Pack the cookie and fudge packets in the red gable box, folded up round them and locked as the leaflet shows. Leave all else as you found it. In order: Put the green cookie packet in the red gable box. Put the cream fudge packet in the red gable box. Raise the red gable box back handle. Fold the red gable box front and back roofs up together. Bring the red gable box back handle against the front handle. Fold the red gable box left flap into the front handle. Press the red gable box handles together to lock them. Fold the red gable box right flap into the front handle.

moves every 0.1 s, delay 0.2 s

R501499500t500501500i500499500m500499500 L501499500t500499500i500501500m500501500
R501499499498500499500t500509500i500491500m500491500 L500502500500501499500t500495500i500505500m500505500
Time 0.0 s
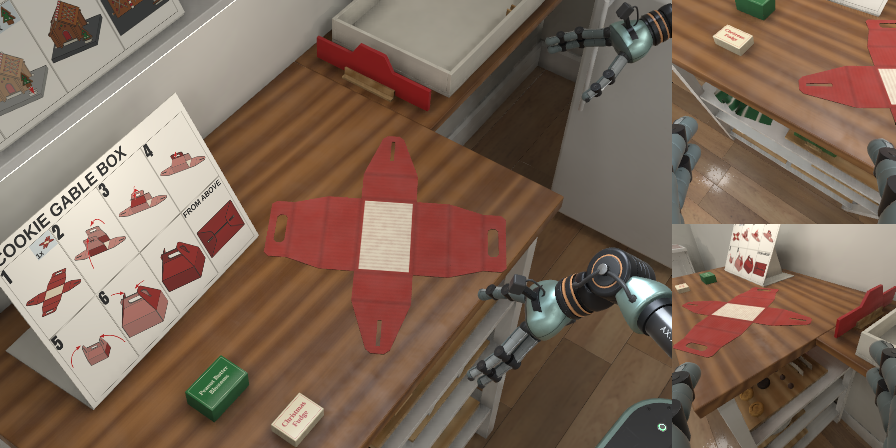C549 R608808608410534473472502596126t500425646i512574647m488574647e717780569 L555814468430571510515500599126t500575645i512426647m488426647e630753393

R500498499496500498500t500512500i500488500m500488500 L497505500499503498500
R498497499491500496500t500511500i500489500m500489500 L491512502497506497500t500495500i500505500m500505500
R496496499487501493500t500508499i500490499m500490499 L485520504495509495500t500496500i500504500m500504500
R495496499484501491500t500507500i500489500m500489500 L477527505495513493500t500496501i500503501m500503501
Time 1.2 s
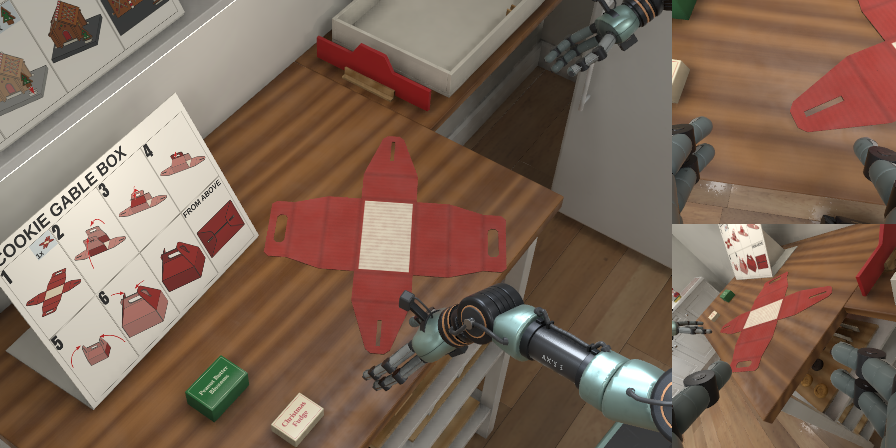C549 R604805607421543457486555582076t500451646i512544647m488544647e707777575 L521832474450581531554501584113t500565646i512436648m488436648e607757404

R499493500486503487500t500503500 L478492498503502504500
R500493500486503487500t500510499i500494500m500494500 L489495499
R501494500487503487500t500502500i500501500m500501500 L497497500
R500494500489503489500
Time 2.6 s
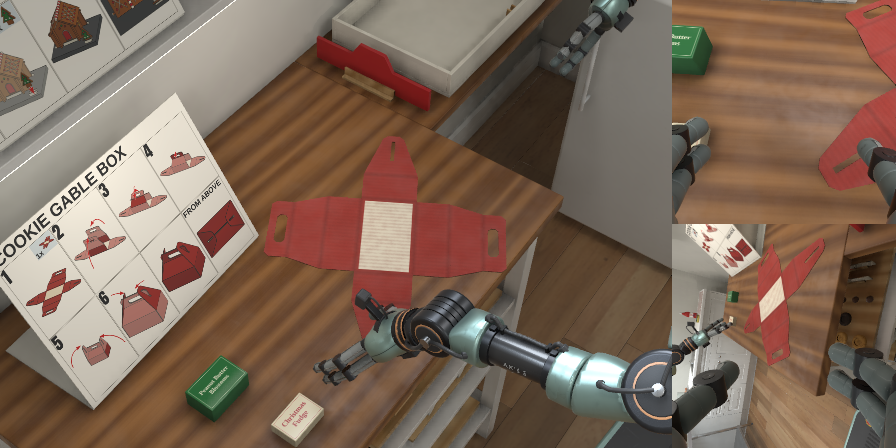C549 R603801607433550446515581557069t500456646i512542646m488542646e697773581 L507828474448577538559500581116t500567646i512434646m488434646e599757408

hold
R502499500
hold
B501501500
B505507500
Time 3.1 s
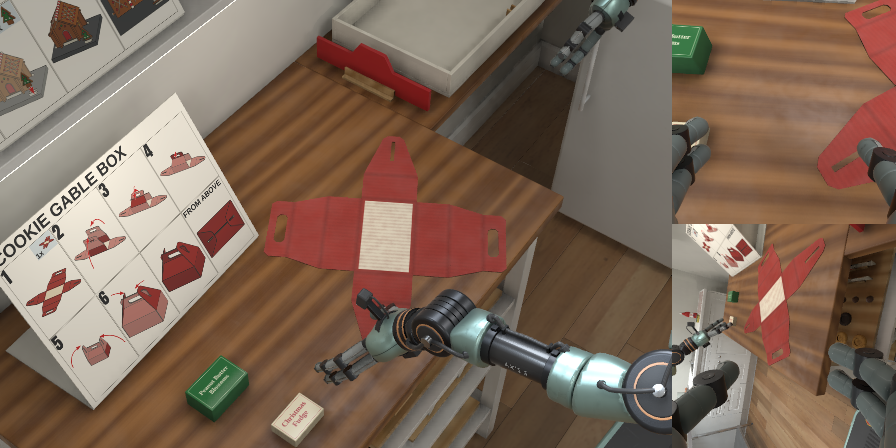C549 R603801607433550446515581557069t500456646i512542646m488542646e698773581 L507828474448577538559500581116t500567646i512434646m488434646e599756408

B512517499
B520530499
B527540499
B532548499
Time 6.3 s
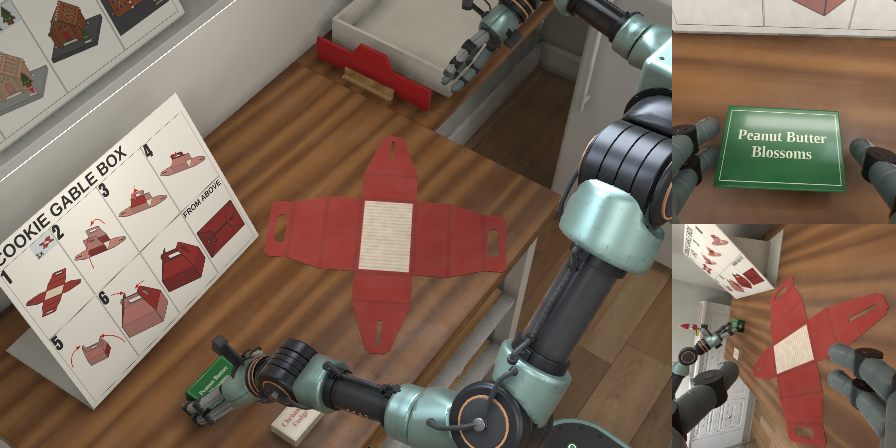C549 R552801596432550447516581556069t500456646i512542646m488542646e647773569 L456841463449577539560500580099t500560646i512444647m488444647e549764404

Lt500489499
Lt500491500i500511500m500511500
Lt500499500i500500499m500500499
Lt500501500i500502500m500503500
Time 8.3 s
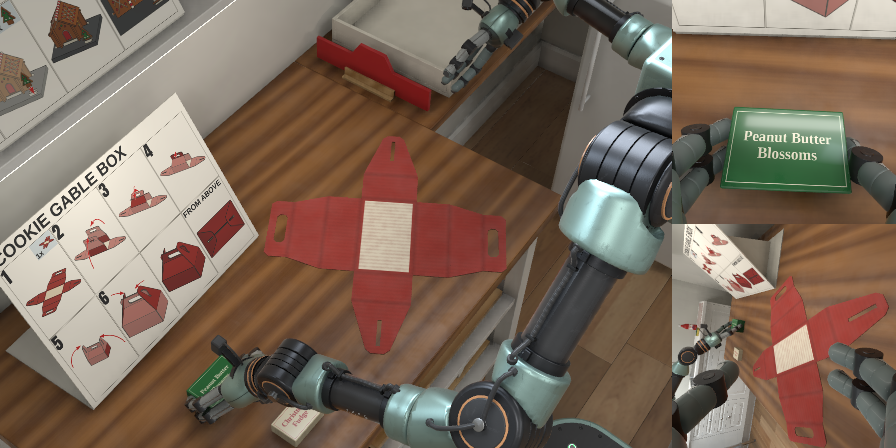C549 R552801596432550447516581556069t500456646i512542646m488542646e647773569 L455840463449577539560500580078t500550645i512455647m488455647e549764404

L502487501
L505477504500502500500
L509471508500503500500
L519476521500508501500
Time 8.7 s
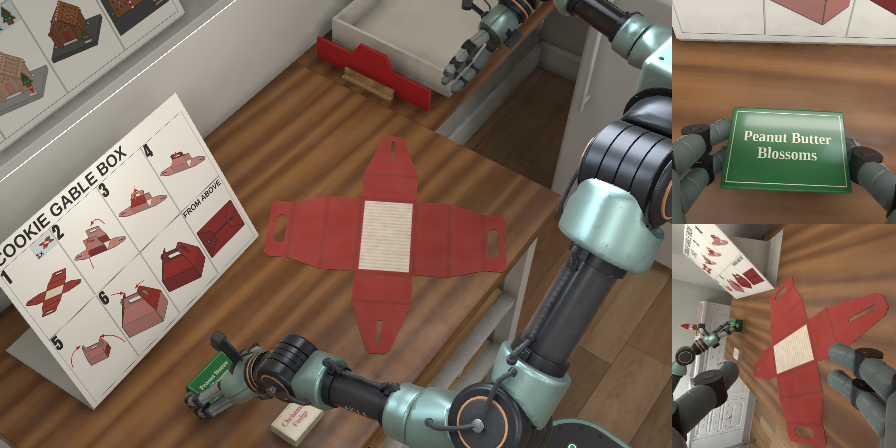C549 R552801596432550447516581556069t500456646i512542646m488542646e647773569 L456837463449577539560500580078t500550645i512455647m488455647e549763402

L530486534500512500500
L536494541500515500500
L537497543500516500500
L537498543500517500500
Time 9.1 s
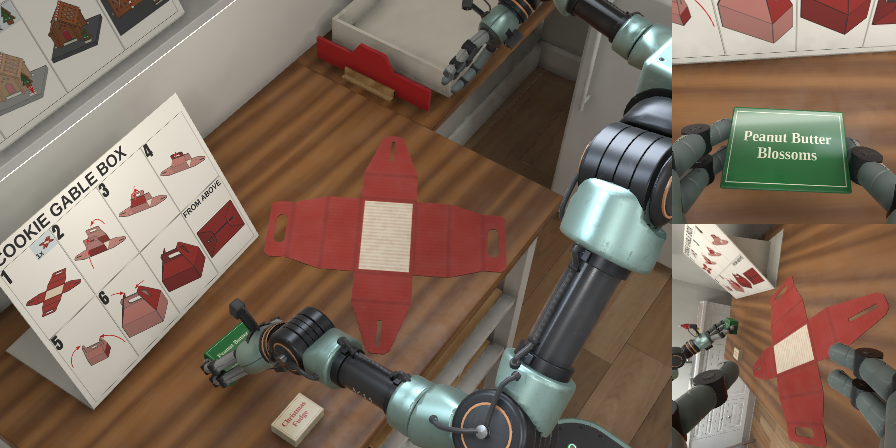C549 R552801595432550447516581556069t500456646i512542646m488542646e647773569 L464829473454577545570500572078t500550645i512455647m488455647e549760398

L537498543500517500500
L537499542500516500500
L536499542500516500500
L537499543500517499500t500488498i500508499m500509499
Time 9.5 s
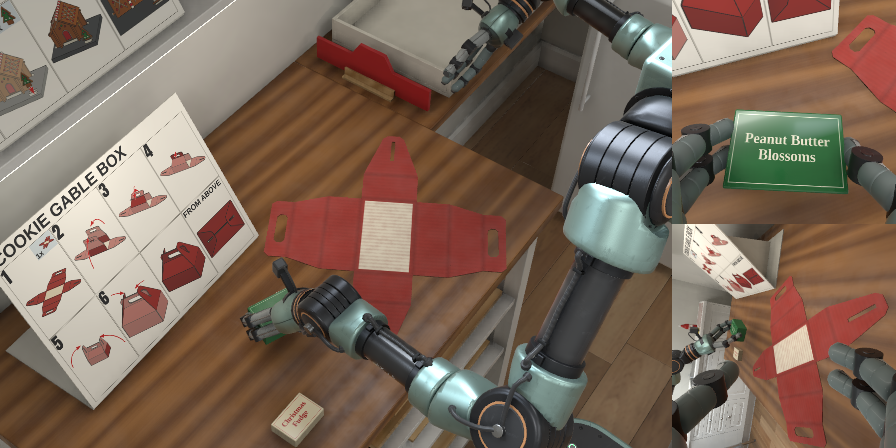C549 R552801596432550447516581556069t500456646i512542646m488542646e647773569 L480829492465577554585501553071t500547645i512459646m488457646e556768405

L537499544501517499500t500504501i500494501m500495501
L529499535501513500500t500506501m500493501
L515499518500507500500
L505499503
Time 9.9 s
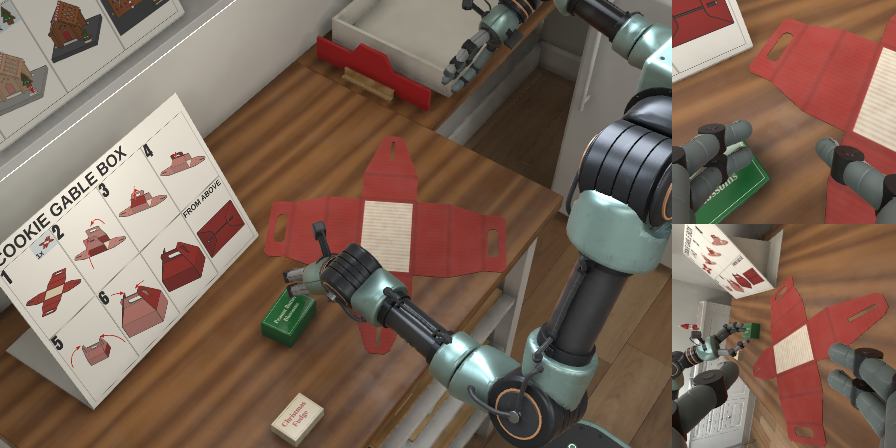C549 R552801596432550447516581556069t500456646i512542646m488542646e647773569 L495829510479576561595500532053t500536645i512466646m488466646e563776417

hold
L500499499t500502500i500499500m500498500
L499499499500498500500t500510500i500490500m500490500
L498499497500495500500t500518500i500482500m500482500
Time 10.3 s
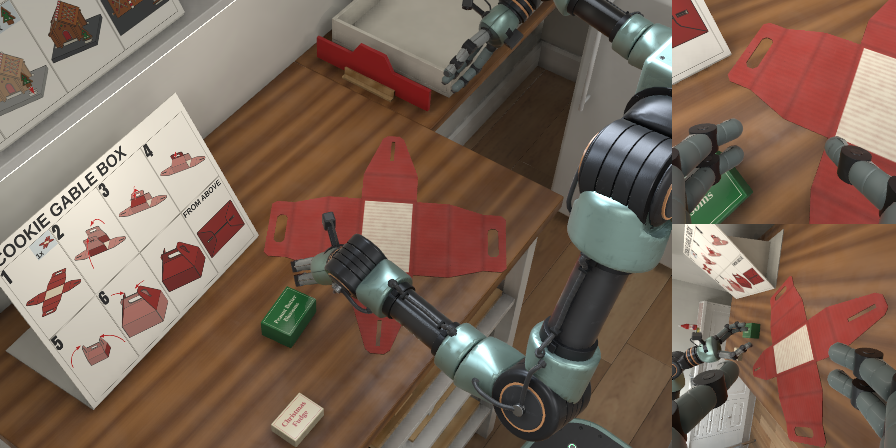C549 R552801596432550447516581556069t500456646i512542646m488542646e647773569 L497829512482577561596500528063t500541646i512460647m488460647e565778421

L495498492500490500500t500521500i500476500m500476500
L491498488500485500500t500516500
L490499486500482500500t500513499i500489499
L489499486500480501500
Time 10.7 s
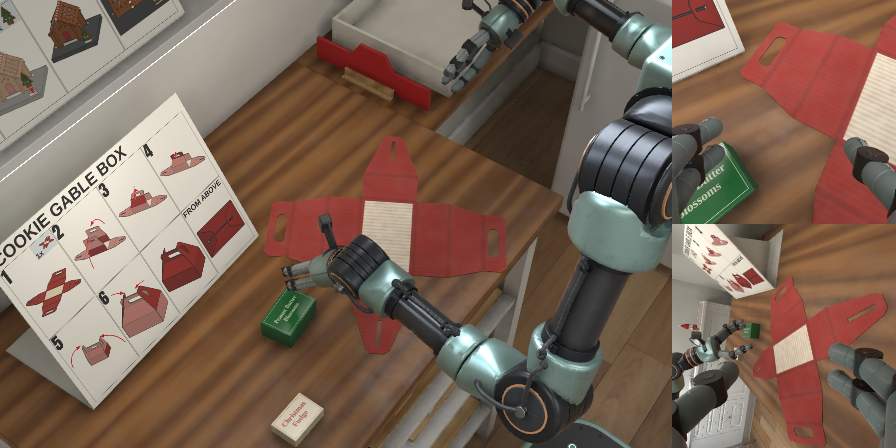C549 R552801596432550447516581556069t500456646i512542646m488542646e647773569 L495829511476577559593500538101t500559646i512441647m488441647e566778420

L488499486500480500500t500504500
L488498487500480500500t500500501m500499500
L488498486500480500500t500499500
L489498486500480501500
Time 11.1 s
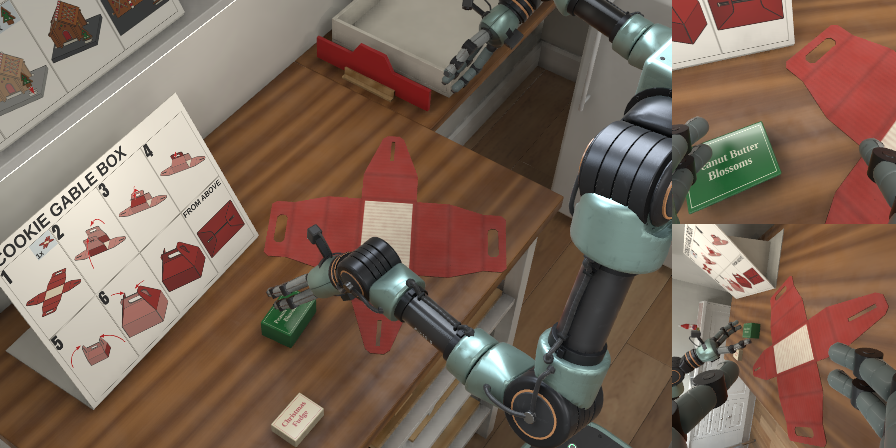C549 R553801596432550447516581556069t500456646i512542646m488542646e647773569 L490829505461577550579500562117t500568645i512434647m488435647e569778418

L489498486500480501500
L488498487500481500500
L490498489500484500500
L493499492500489500500
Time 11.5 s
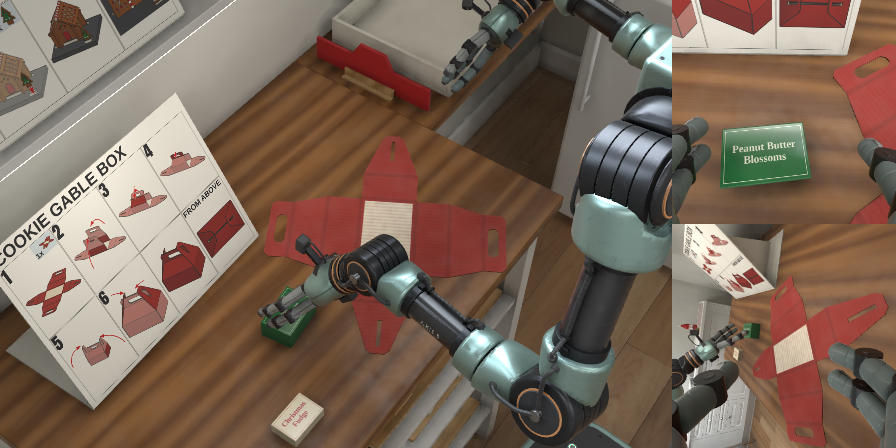C549 R552801596432550447516581556069t500456646i512542646m488542646e647773569 L484828499447577537557500582116t500567645i512434646m488434647e571779420

L497500496500494500500
hold
hold
hold
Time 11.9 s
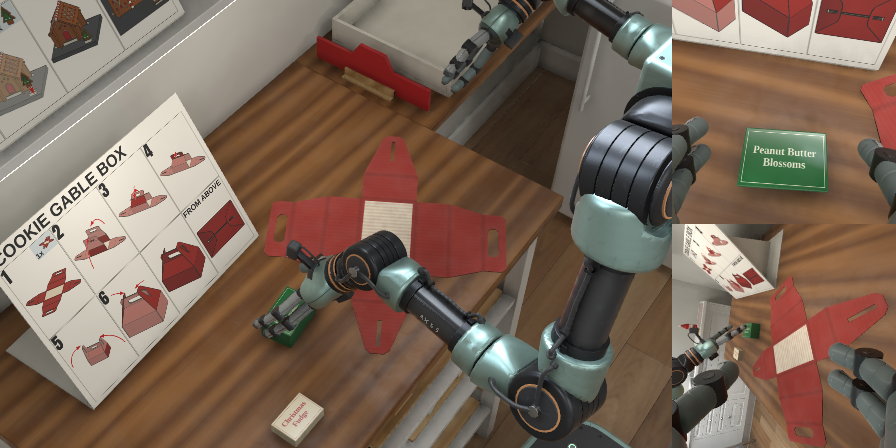C549 R552801596432550447516581556069t500456646i512542646m488542646e647773569 L481828496443577530546500589116t500567645i512434646m488434647e571779422

hold
L501499499
L501500499
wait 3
L502505500t500495500i500505500m500504500
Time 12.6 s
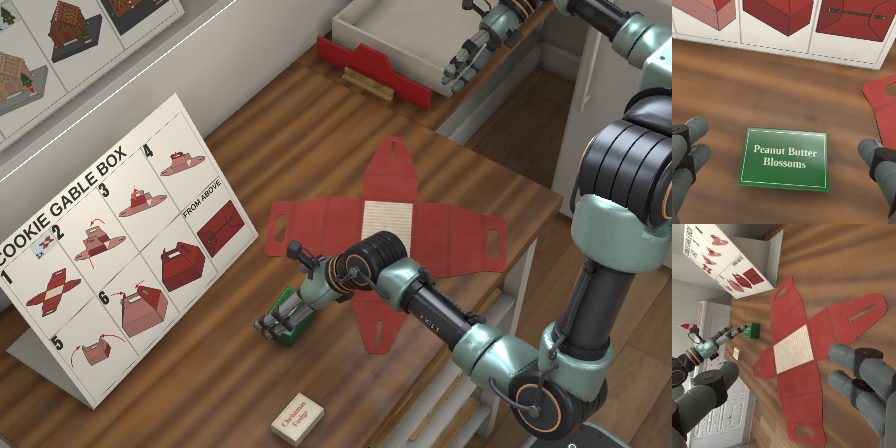C549 R552801596432550447516581556069t500456646i512542646m488542646e647773569 L481828496443577530546500589116t500567645i512434646m488434647e571780422

L502512500
L502519500500501501500t500495500i500505500m500504500
L501523500500502501500t500497500i500504500m500504500
L502521500500502500500i500503500m500504500
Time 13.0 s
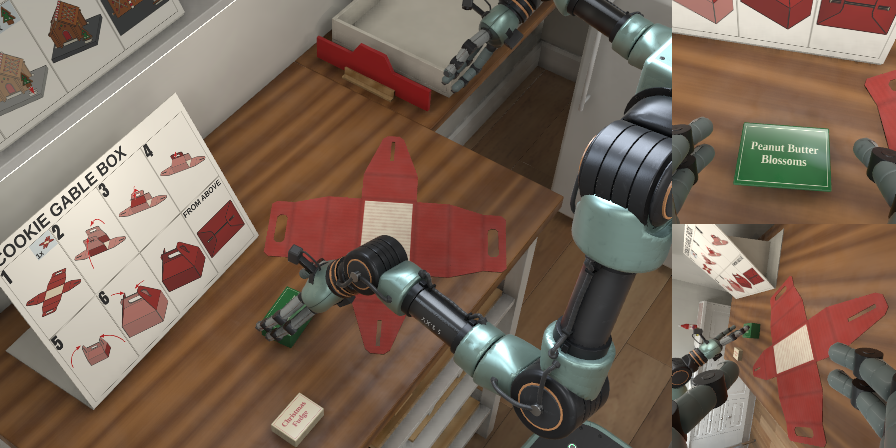C549 R552801596432550447516581556069t500456646i512542646m488542646e647773569 L482832496443577530546500589108t500563645i512438646m488437647e572780423

L502515500t500498500
L501508499t500501500i500502500m500501500
Lt500496501i500506501m500504501
Lt500499500i500502500m500501500
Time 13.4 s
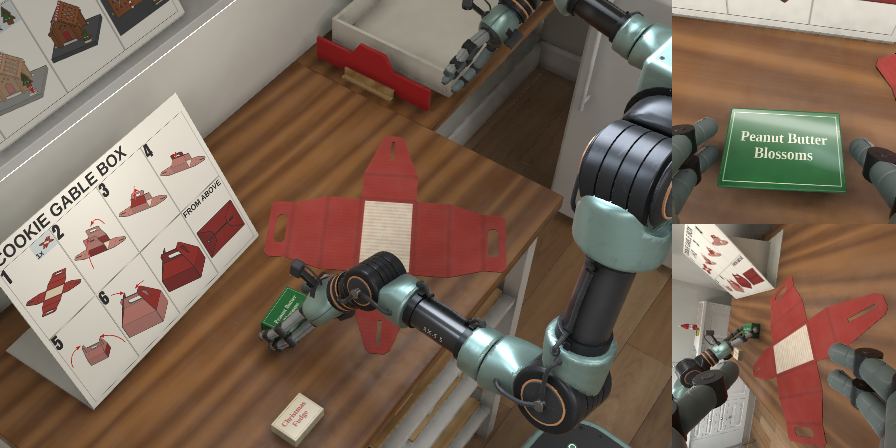C549 R552801596432550447516581556069t500456646i512542646m488542646e647773569 L482840496444577531548500588102t500560646i512441646m488441647e573781425

Lt500494501i500505501m500505501
Lt500495500i500506500m500505500
L501499500t500490500i500511500m500510500
Lt500491499i500511499m500509499
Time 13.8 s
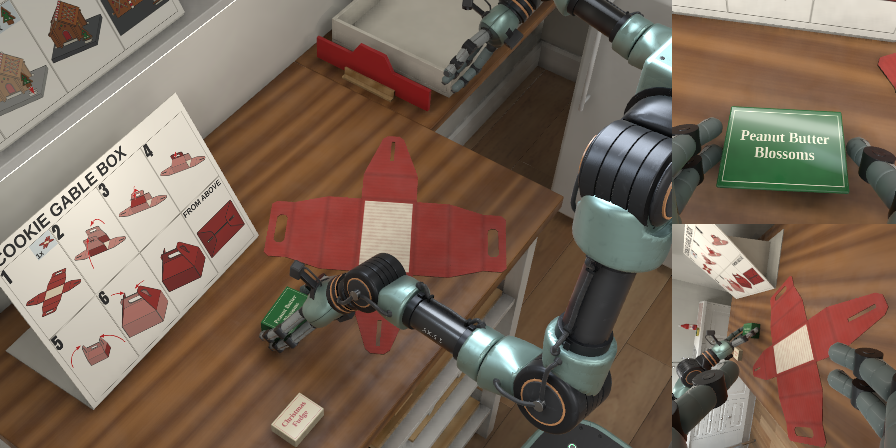C549 R552801596432550447516581556069t500456646i512542646m488542646e647773569 L482841496444577531548500588095t500557646i512445647m488444647e573781425

Lt500492499i500510499m500510499
Lt500505500i500501500m500499500
Lt500499500i500503500m500501500
Lt500492500i500506500m500504500
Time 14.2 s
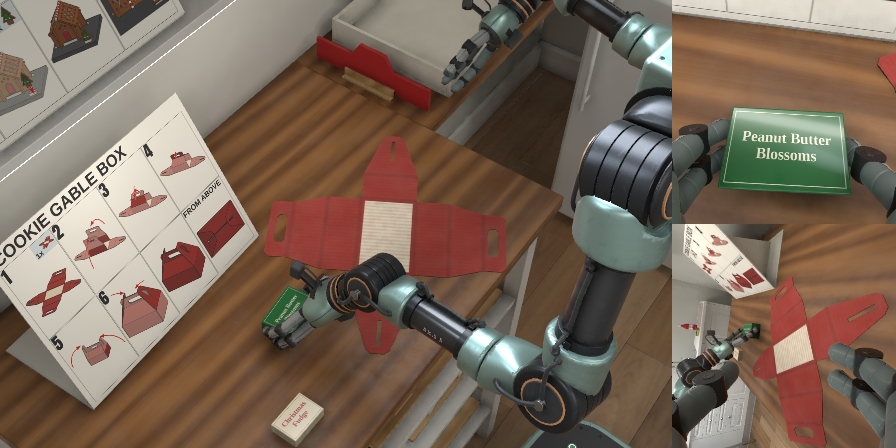C549 R552801596432550447516581556069t500456646i512542646m488542646e647773569 L482841496444577531548500588080t500551645i512454646m488453647e573781425

Lt500488500i500510500m500508500
hold
Lt500486500i500515499m500512499
Li500515499m500512499
Lt500485499
L501498499
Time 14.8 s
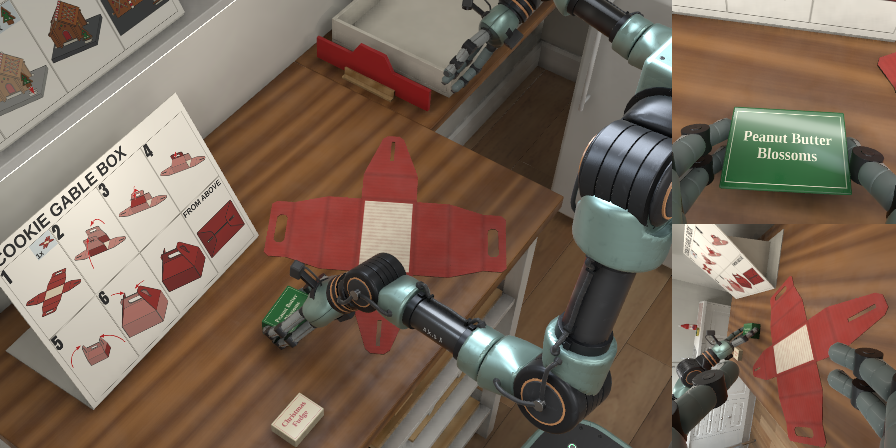C549 R552801596432550447516581556069t500456646i512542646m488542646e647773569 L482841496444577531548500588079t500551646i512455647m488455647e573781425

L501494499
L501488500500501500500
L503479502500503500500
L507471506500505500500
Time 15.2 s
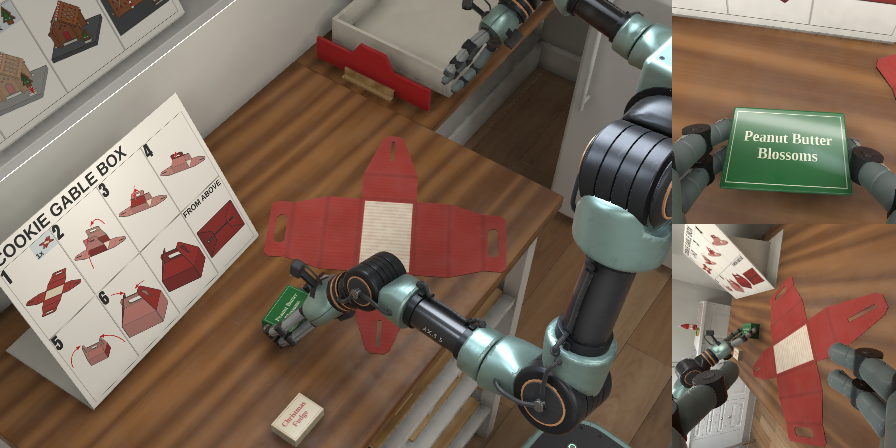C549 R552801596432550447516581556069t500456646i512542646m488542646e647773569 L482839496444577531548500588078t500551645i512455647m488455647e573781425

L515475515500511500500
L521486523500516500500
L524494527501520500500
L525497527501520500500
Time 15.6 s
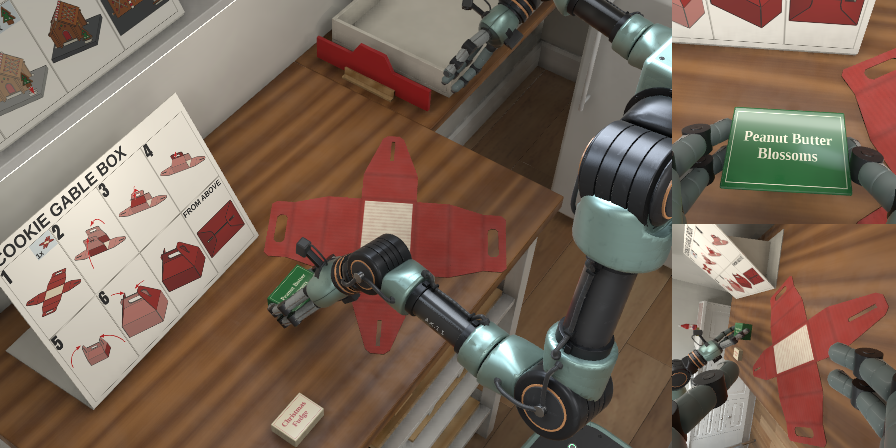C549 R552801596432550447516581556069t500456646i512542646m488542646e647773569 L486830501448577537558500582078t500551645i512455647m488455647e573780423

L524499525500520500500
L523499525500520500500
L523499526500520500500
L523499526500520500500
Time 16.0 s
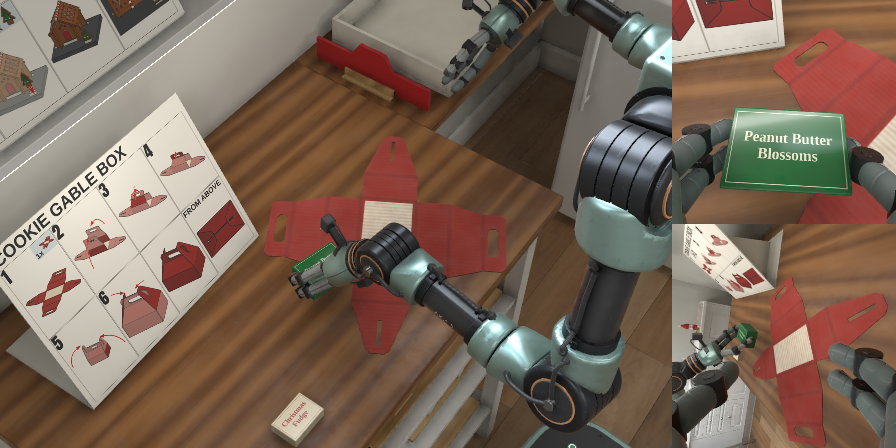C549 R552801596432550447516581556069t500456646i512542646m488542646e647773569 L496829512460577550579500562078t500551645i512455647m488455647e576781426

L523499526500520500500
L523499526501520500500
L523499525501519500500
L523499526500520500500
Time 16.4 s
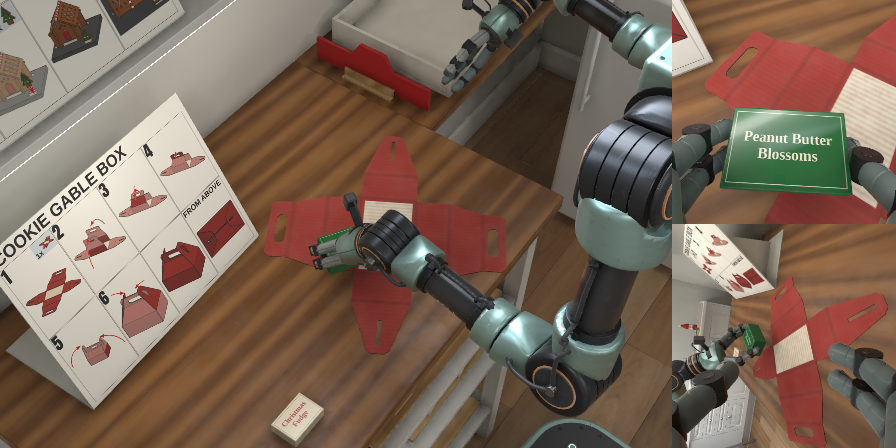C549 R552801596432550447516581556069t500456646i512542646m488542646e647773569 L506829524476577560593501537078t500551645i512455647m488455647e578783433

L524499528500520500500
L524500530500520499500
L522503533500518499500
L520504535500516500500
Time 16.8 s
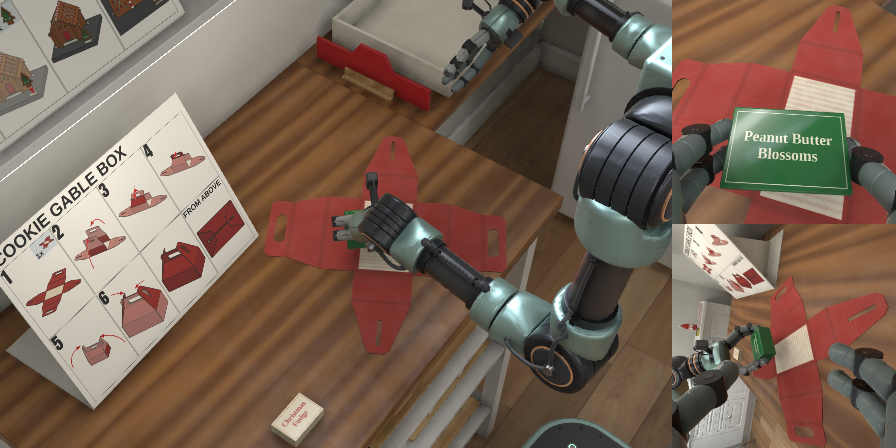C549 R552801596432550447516581556069t500456646i512542646m488542646e647773569 L516829536493576564600501509078t500551645i512455647m488455647e579784442

L514505529500510500500
L507504519
L502503508
hold
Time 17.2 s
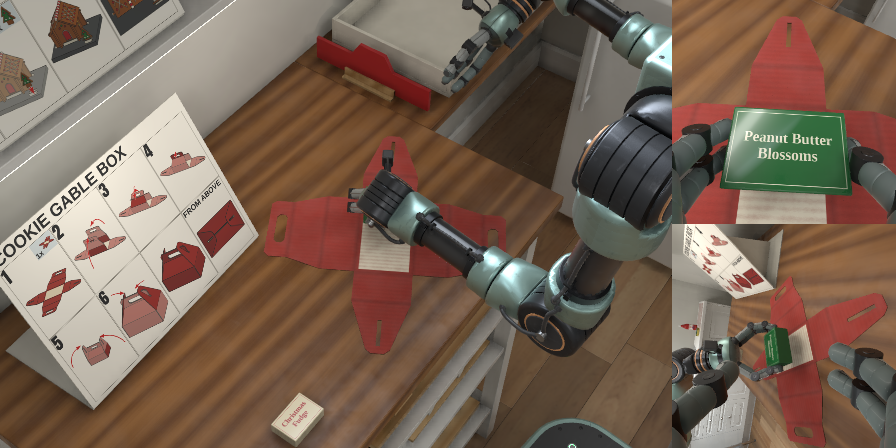C549 R552801596432550447516581556069t500456646i512542646m488542646e647773569 L524832549506576564600500490078t500551645i512455647m488455647e578783456

hold
hold
hold
hold
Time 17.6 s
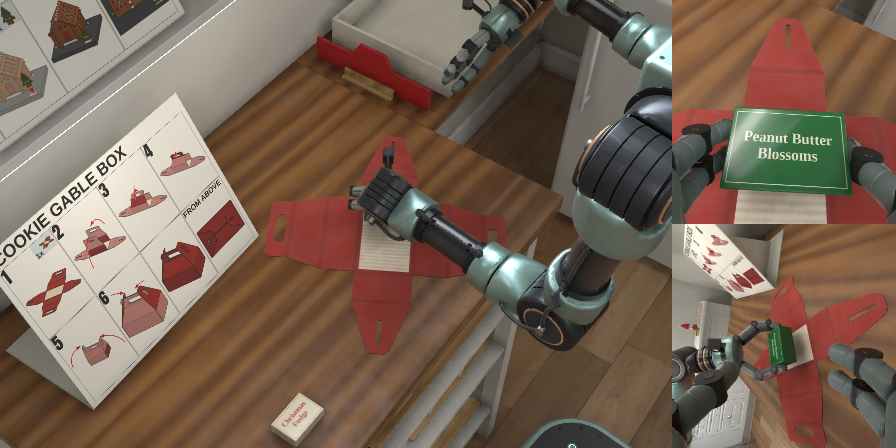C549 R553801596432550447516581556069t500456646i512542646m488542646e647773569 L524832550506576564600500490078t500551645i512455647m488455647e578782458

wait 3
L500506501
L499513503
L500516503500499500500
L500515503t500489500i500510499m500508500
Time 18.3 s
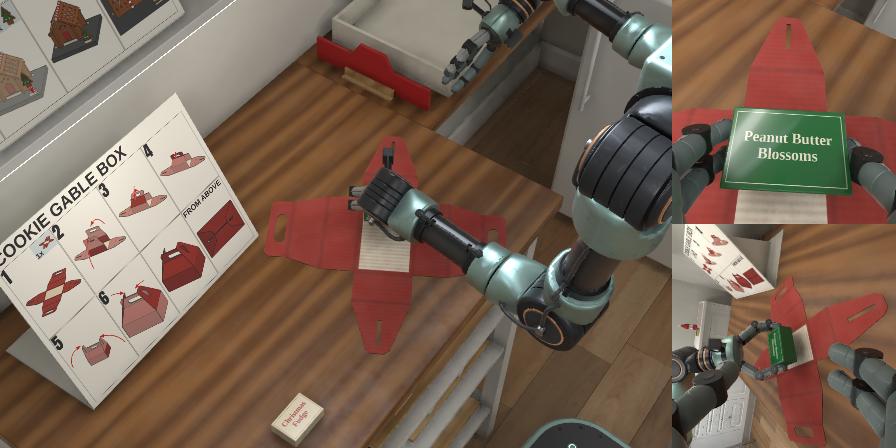C549 R553801596432550447516581556069t500456646i512542646m488542646e647773569 L524833551506576564600500491078t500551645i512455647m488455647e578782458

L500509502t500496500i500504500m500503500
Lt500501500i500499500m500499500
Lt500502500i500498500m500498500
Lt500503500i500497500m500497500
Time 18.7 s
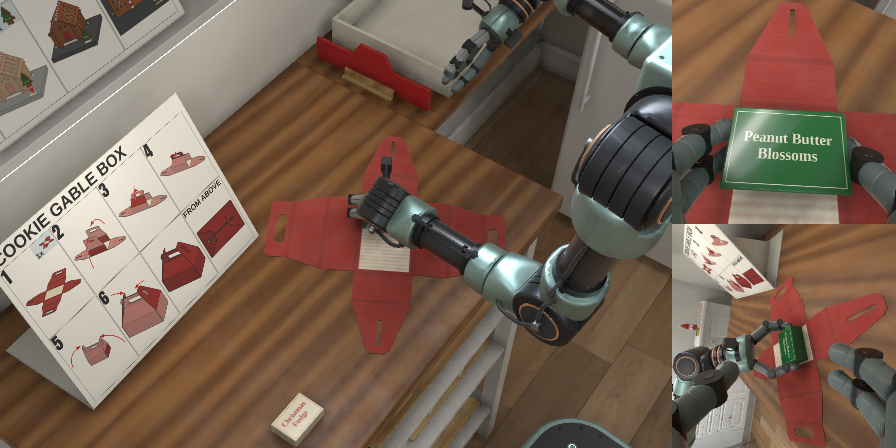C549 R552801596432550447516581556069t500456646i512542646m488542646e647773569 L523840552506577564600500491079t500551645i512455647m488455647e577782460

Lt500504500i500496500m500496500
Lt500506500i500491500m500491500
Lt500503500
Lm500495500
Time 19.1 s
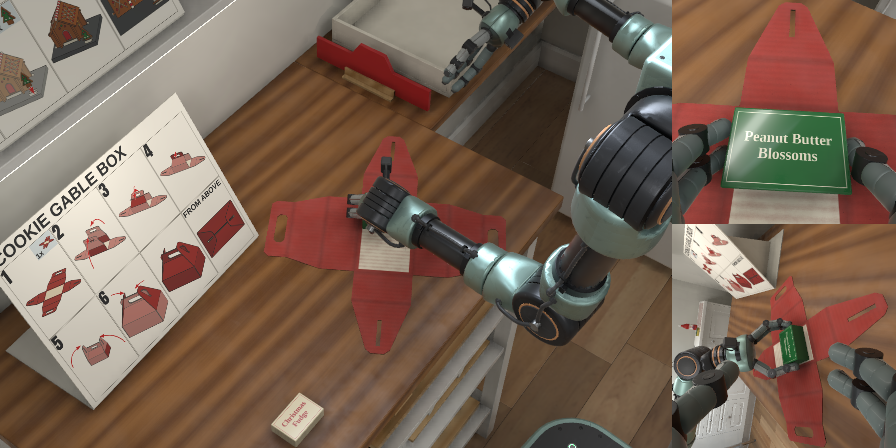C549 R553801596432550447516581556069t500456646i512542646m488542646e647773569 L523839552505576564600500491085t500554645i512452647m488452647e577782460

Lt500499500i500498500m500498500
hold
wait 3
L500494495t500504500i500495500m500495500
L500488490500499500500i500496500m500496500
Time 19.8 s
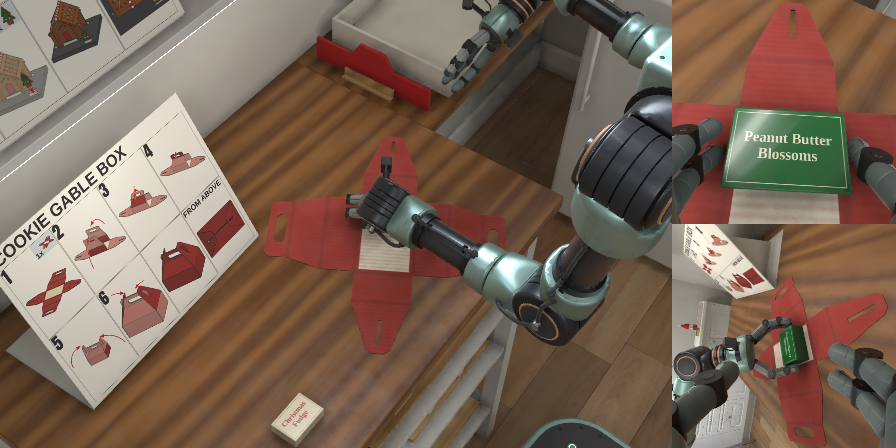C549 R553801596432550447516581556069t500456646i512542646m488542646e647773569 L523839552505576564600500491095t500557645i512445647m488445647e577782460

L498481480500498500500t500503500i500497500
L494478470499496500500
L489483458499492499500
L485492451498488499500
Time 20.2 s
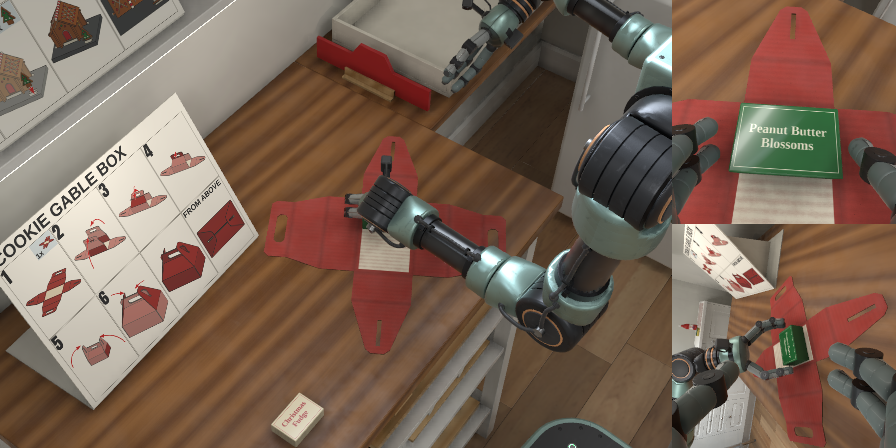C549 R552801596432550446516581556069t500456646i512542646m488542646e647773569 L523835548504577564600500493102t500560645i512441647m488441647e578783456

L482498446498485499500
L481499446498484499500
L481500446497484499500
L481500447497484499500
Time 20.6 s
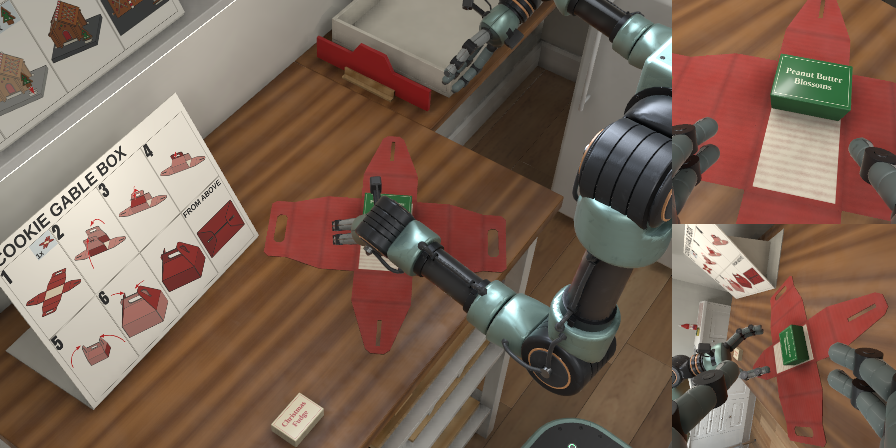C549 R553801596432550446516581556069t500456646i512542646m488542646e647773569 L516831529495578562600499509102t500560645i512441647m488441647e577783438

L481500448498484499500
L480500446498483499500
L481500448497484499500
L481500446497483499500
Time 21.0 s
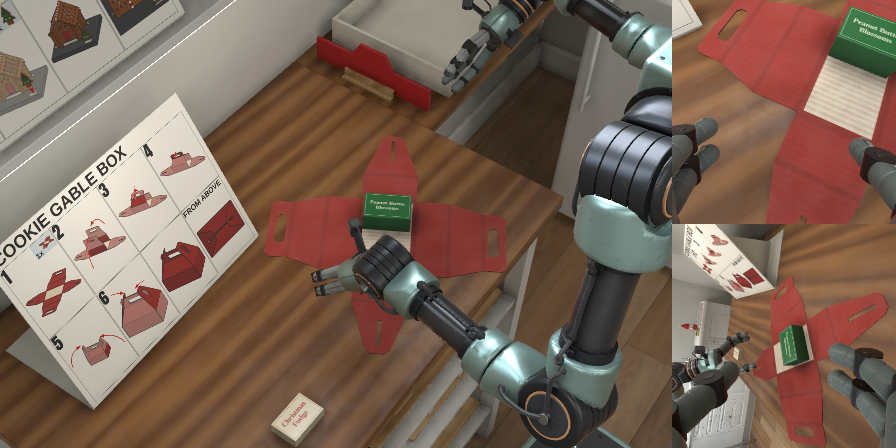C549 R552801596432550446516581556069t500456646i512542646m488542646e647773569 L508831507483581556595498532102t500560645i512441647m488441647e572778416

L482500448497483499500
L482500448497484499500
L481500448497484499500
L481500448497484499500
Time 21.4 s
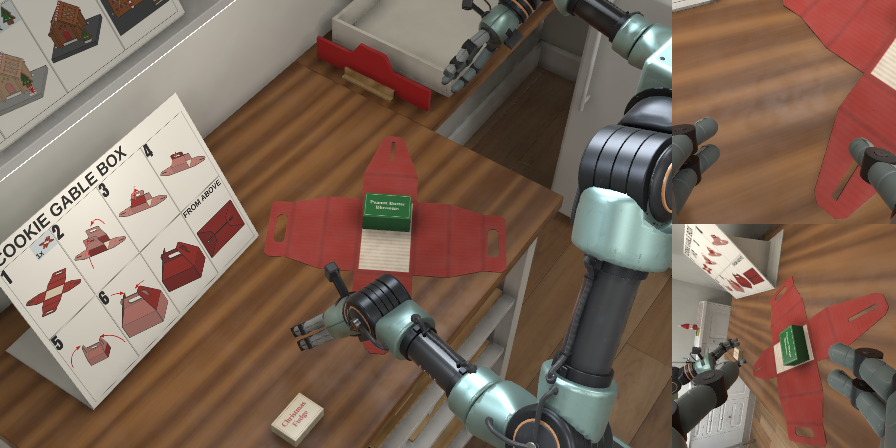C549 R552801596432550447516581556069t500456646i512542646m488542646e647773569 L499832484472583547584498554102t500560645i512441647m488441647e565765396

L482500449498484499500
L482500450498484499500
L486500461498488500500
L491499474498492500500
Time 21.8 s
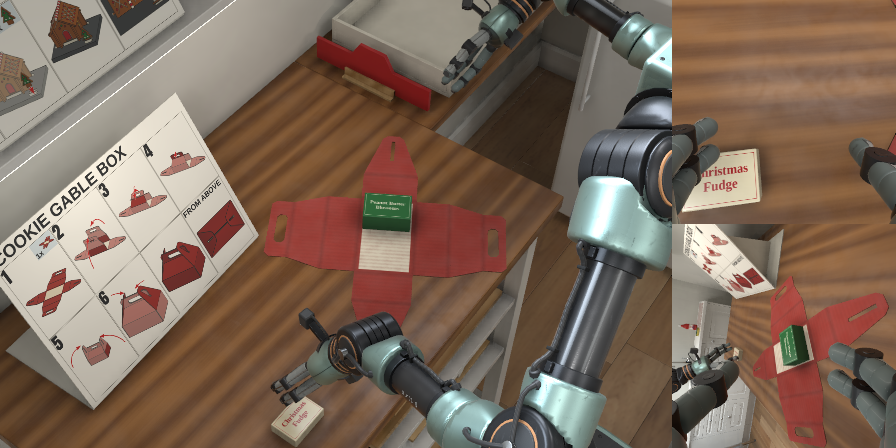C549 R552801596432550447516581556069t500456646i512542646m488542646e647773569 L490832462464586537570499572102t500560645i512441647m488441647e554747383

L497499487
L500499495
hold
hold
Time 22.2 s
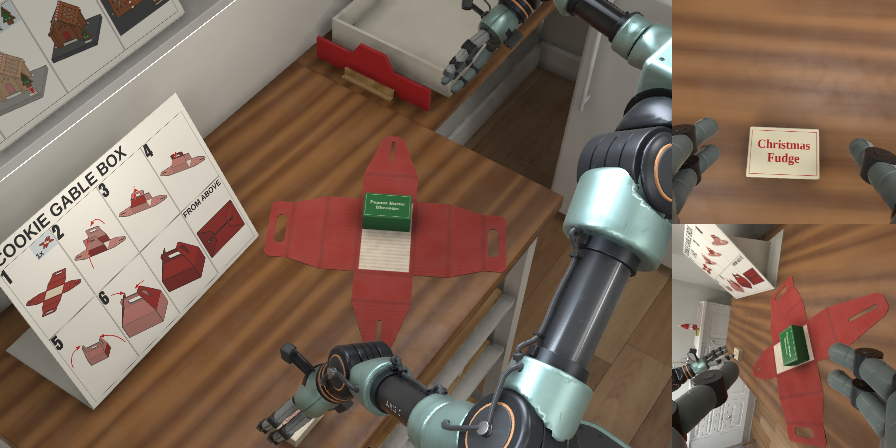C549 R552801596432550447516581556069t500456646i512542646m488542646e647773569 L485832450460587530560500580102t500560645i512441647m488441647e548736380

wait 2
L502498500
hold
L502498500
L502498500500499500500
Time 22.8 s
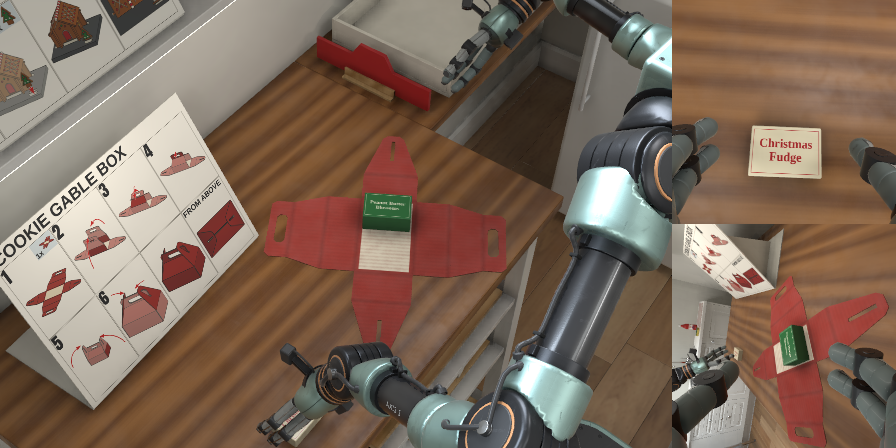C549 R552801596432550447516581556069t500456646i512542646m488542646e647773569 L485832450460587530560500580102t500560645i512441647m488441647e548736380

hold
hold
L502508500t500493500i500504500m500504500
L502517500
